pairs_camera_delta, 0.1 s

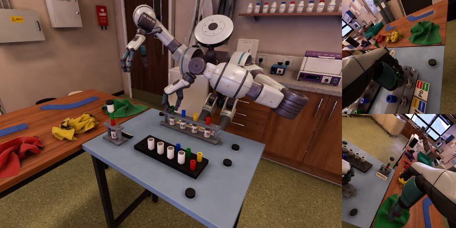R -190 -264 1027, -1 90 44, -59 35 -73, 119, tips 21 -14 152, 30 130 154, 6 130 155. L 9 -34 985, -1 88 47, 99 -7 14, 11, tips 22 -40 154, 35 -73 155, 8 -71 154. Camera 1374, 1 -90 -45

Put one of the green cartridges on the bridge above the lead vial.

R: position x=+0 y=+0 z=+0 | L: position x=+0 y=+1 z=+0 grip=+3 thumb thumb_x=+0 thumb_y=+2 thumb_z=+0 index index_x=-1 index_y=-2 index_z=+0 middle middle_x=+0 middle_y=-3 middle_z=+1
